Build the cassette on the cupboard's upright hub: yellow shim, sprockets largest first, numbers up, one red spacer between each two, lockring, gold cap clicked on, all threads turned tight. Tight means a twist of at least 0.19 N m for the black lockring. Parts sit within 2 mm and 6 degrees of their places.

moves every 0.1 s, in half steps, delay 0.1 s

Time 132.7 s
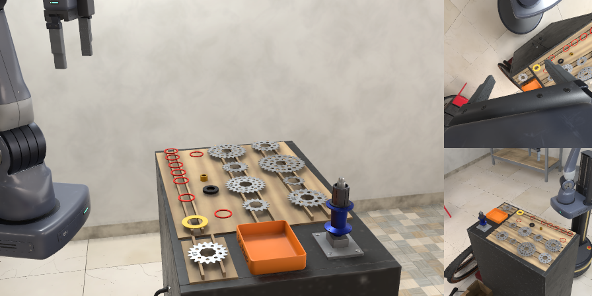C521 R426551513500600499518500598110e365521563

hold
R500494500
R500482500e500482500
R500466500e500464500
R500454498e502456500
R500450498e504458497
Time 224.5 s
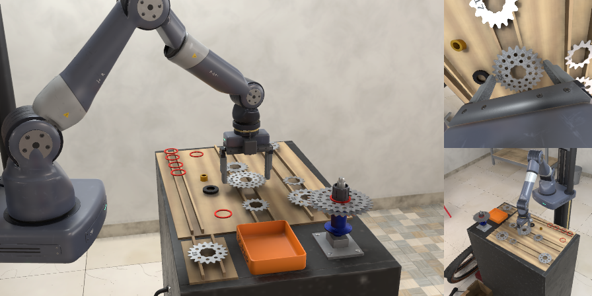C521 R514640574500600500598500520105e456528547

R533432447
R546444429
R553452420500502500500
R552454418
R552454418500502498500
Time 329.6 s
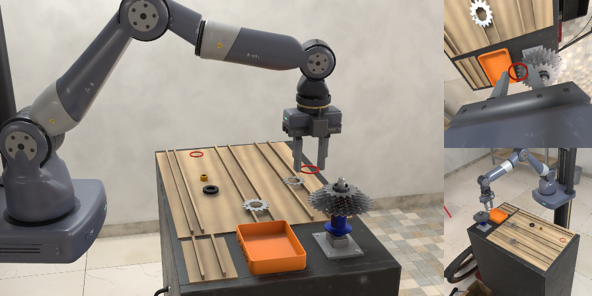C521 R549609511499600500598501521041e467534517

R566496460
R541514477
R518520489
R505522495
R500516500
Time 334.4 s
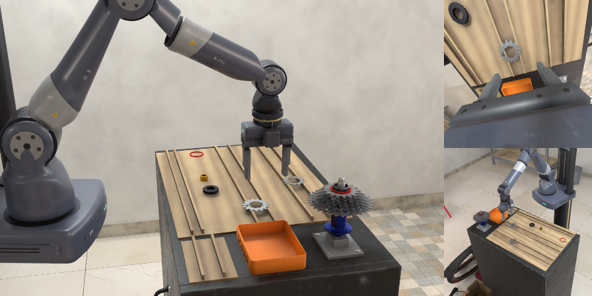C521 R521630543500600500598500521079e454522532

R477562518
R491542506
R496524501
R498512498
R498506498
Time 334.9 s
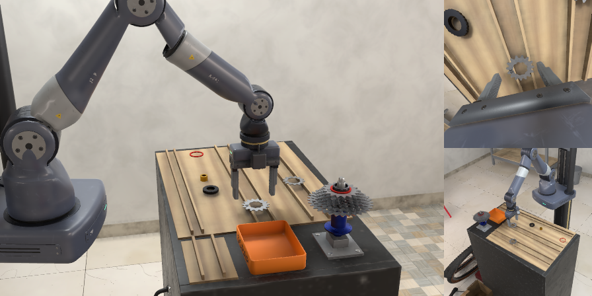C521 R517642547500600500598500521079e458526534

hold
hold
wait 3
R503506495500502500500
R507516493
R505520493
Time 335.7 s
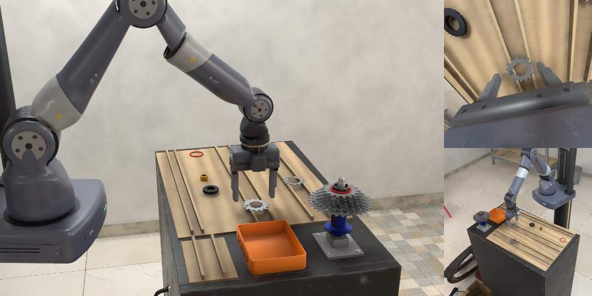C521 R518644546500600500598500520079e459527534

R501518496500500498500
R500510498
R498504498
hold
R498498498500500500476
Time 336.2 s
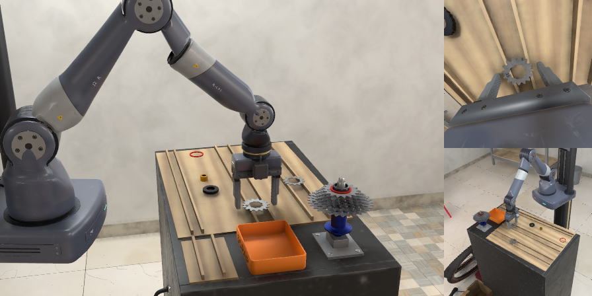C521 R518647546501600500598500520079e461529534

hold
hold
hold
hold
hold
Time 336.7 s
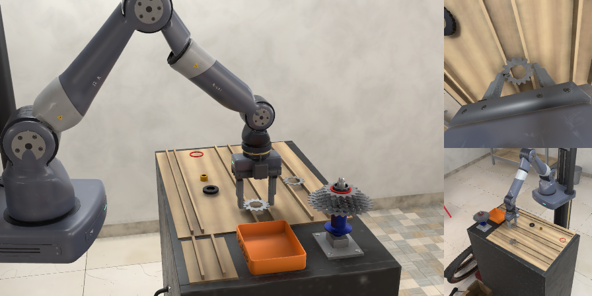C521 R518647546500600500598500520065e461529534

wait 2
R500484498
R501464496
R508440488
R519422480
R534418465500502500500
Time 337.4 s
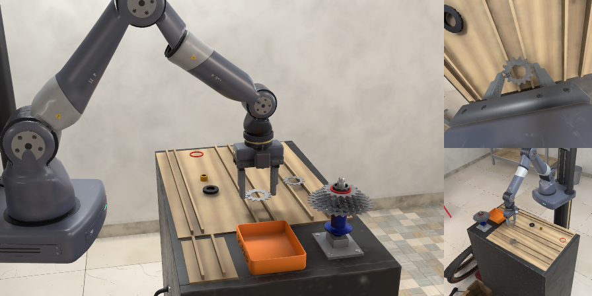C521 R521636543501600500598499520065e456524532

R547420453
R555426445500502502500
R557430443
R562436438500502500500
R564444436
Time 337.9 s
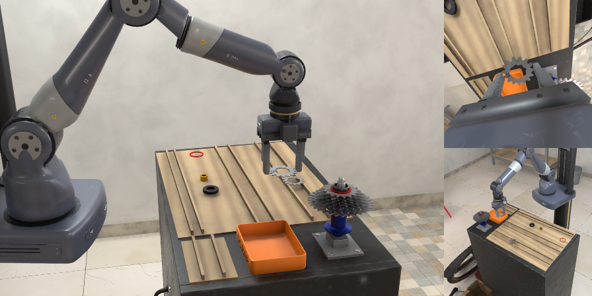C521 R535616529500600500598500518065e458525525

R569458431
R573468428
R575476428
R569484433
R554500448
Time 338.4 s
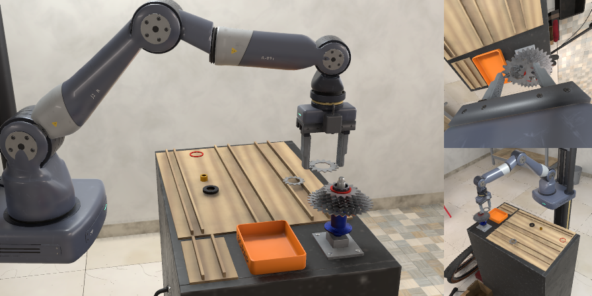C521 R555608510499600500598501518065e472540516

R533514466
R515520483
R503522493
R498518500
R498512500
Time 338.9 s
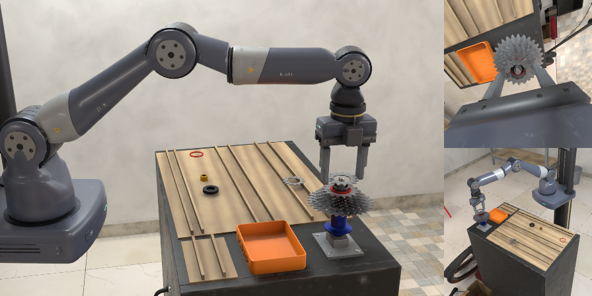C521 R559612505500600500598500518065e476547514

R498506500
R498504500
hold
hold
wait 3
R498498498502502500500
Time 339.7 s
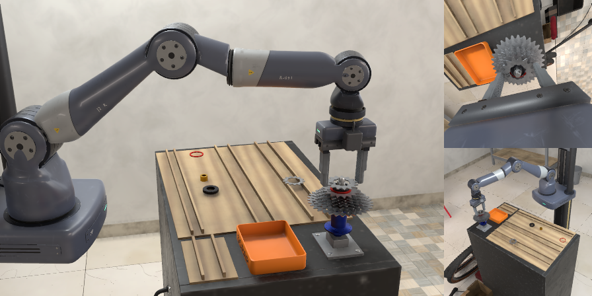C521 R560614505500600500598500518065e476547514

R498500498
R498504498500502500500
R496508501
R496508501
R498508498
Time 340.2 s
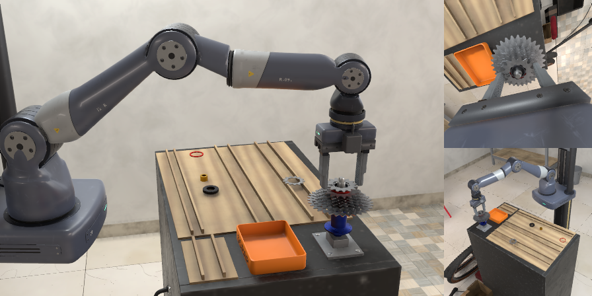C521 R559616505500600500599500516065e476547514

R498508498
hold
hold
hold
R498498500500500500514
hold
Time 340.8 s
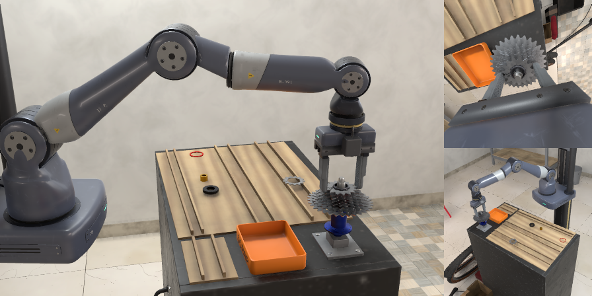C521 R559617505500600500599500516065e476547513

hold
R498498498
hold
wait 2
R498482500
R496466503500500500477
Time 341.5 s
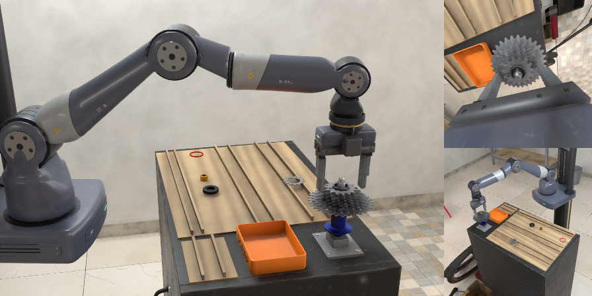C521 R559617505500600500599500516079e476547513

R487458517
R476464535
R460484558
R447504578
R440514588500498500500
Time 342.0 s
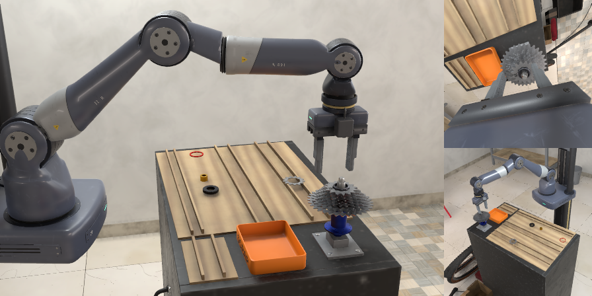C521 R555609513500600500599500516056e472540517

R440518588
R440518588
R442516587
R441516590
R440516588
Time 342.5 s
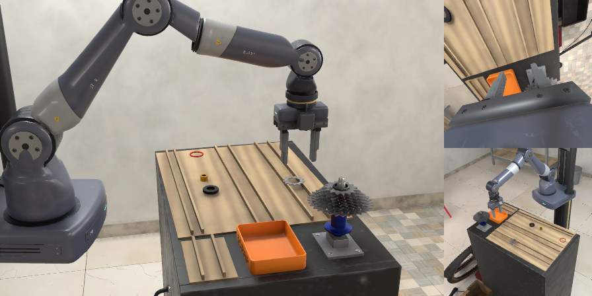C521 R540614537500600500598500517056e461528528

R440516588500498500500
R442516585
R442518585
R440518586
R440516588502498500500
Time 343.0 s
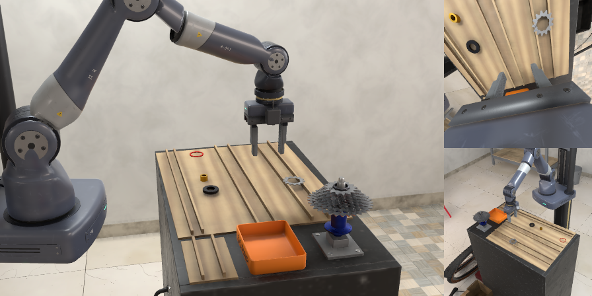C521 R523620564500600499598500518056e452523541

R442516587
R442516585
R440518588500500500500
R442518585
R442518585
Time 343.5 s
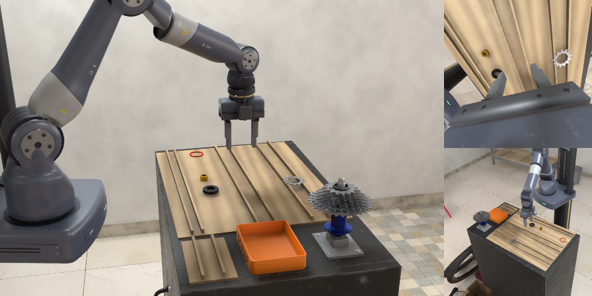C521 R509625586500600500598500519056e447522550

R442518585502498500500
R442516585
R442516585
R440518588
R442518587500498500500
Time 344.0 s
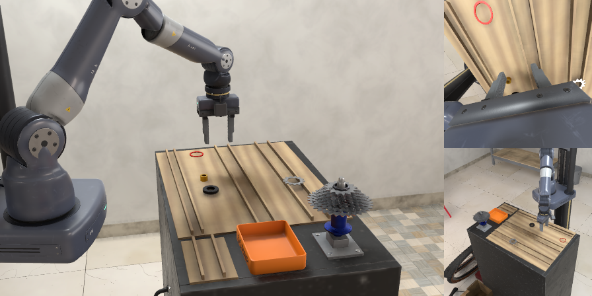C521 R492630613501600500598500520056e441526565

R442518587
R444524583
R449534576
R463544553
R480546526
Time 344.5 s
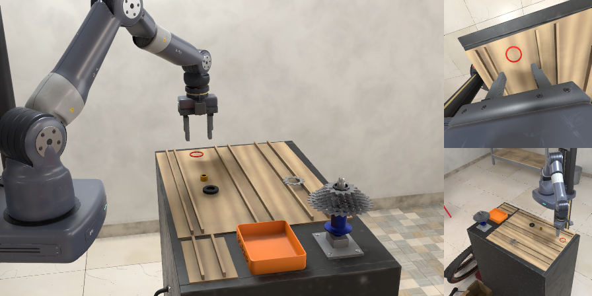C521 R479637634501600500598500520056e438533577

R492536510
R496522503
R500512498
hold
R500502498
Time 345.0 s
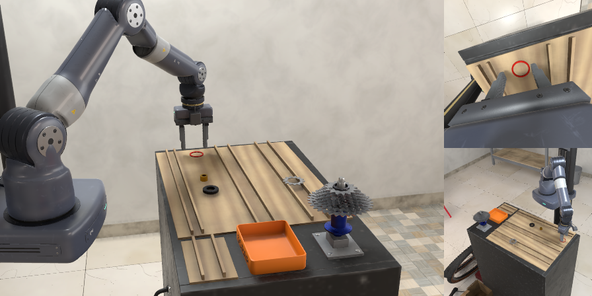C521 R477646638500600500598500521056e438538581

R500500498
hold
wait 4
R499498496
hold
hold
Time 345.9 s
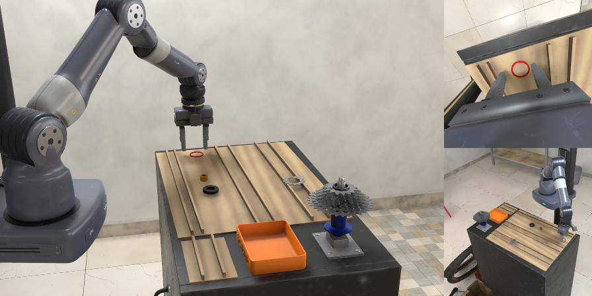C521 R477646638500600500598500521056e438538581

hold
R503506495
R509514492
R507518495
R502516498500498500500
R500510498
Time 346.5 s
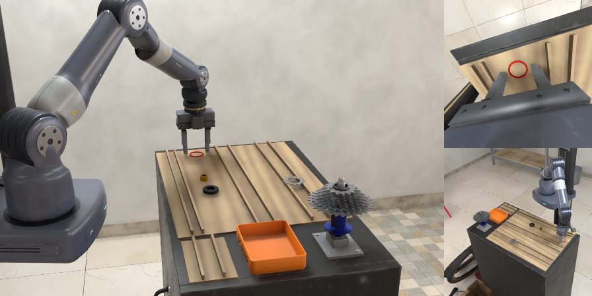C521 R478649637500600500598500521056e440540582

hold
hold
R498498498500500500476
hold
hold
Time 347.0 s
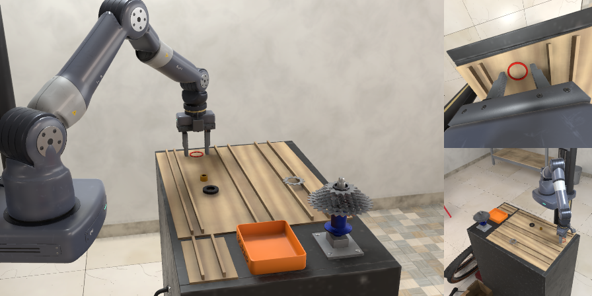C521 R478650637500600500598500521044e440541582

R500500498
hold
hold
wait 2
R500482498
R503462493
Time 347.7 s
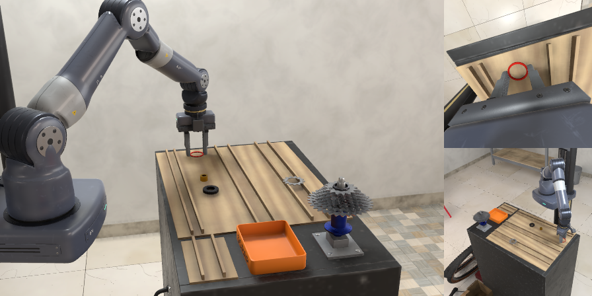C521 R478649637500600500598500521041e440540582

R512442478
R525436455
R541448432
R552466416
R559474406
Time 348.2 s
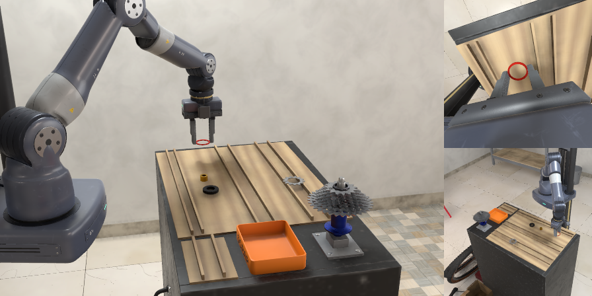C521 R487636623500600500598500521041e441530571

R559476406
R559478406
R557478407
R557476407
R558476404
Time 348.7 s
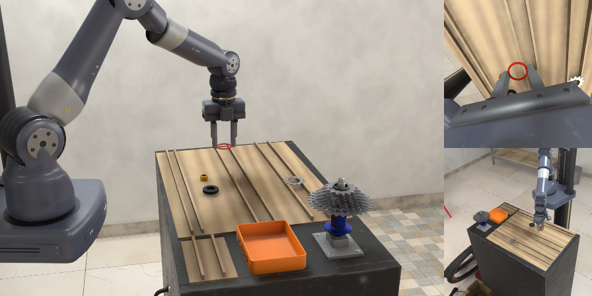C521 R502630598500600500598500521041e446525557

R558476404
R559478406500500500500
R557478409
R557478407
R557478407
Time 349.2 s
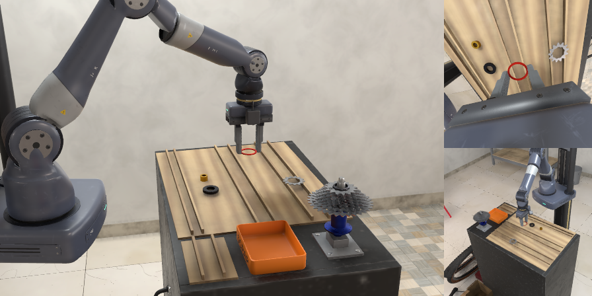C521 R517624575500600500598500521041e450523546

R557478407
R557476407
R557476407500500500500
R557478407
R557480407
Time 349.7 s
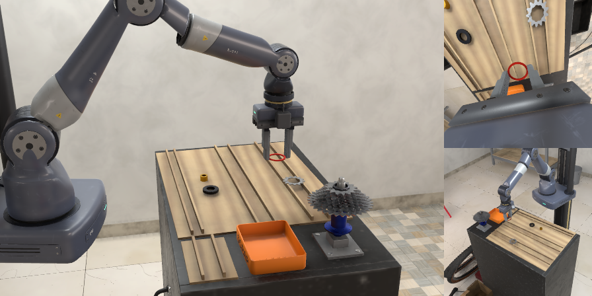C521 R534618547500600500598500521041e458526533

R557478407
R556476405
R555474409
R557472409
R557472409
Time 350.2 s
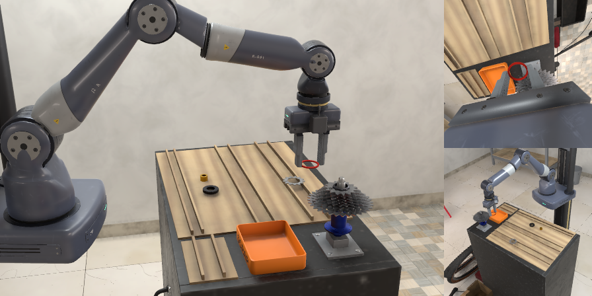C521 R548612525500600500598500521041e465532524

R553474411
R540486430
R529500448
R515516473
R503524491
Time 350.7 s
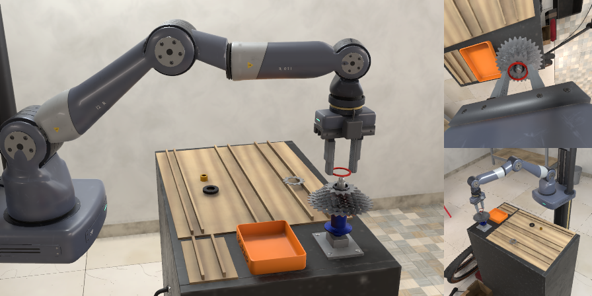C521 R560610505500600500598500521041e476547514

R498520500
R498512500
R498508500
R498504498
hold
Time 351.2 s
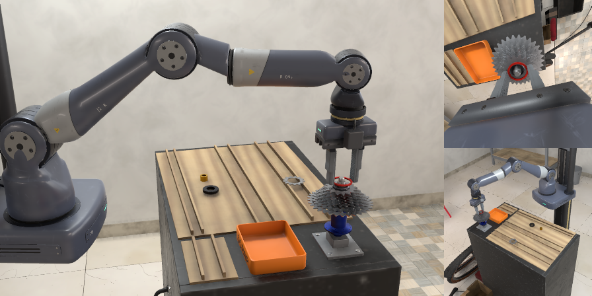C521 R560614505500600500598500521041e476547514

hold
R498498500
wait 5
R496498501
hold
hold
hold
R498500498
R497502496
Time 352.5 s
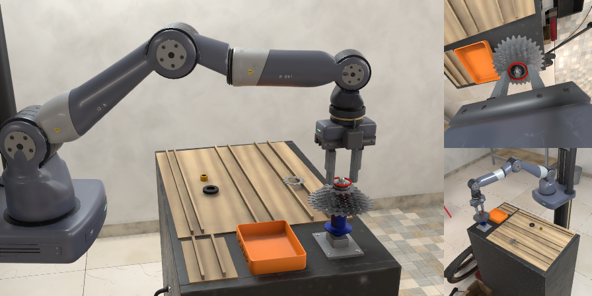C521 R560614506500600500598500521041e476547514

R495504497
hold
R498502498
R498504498
R498506498
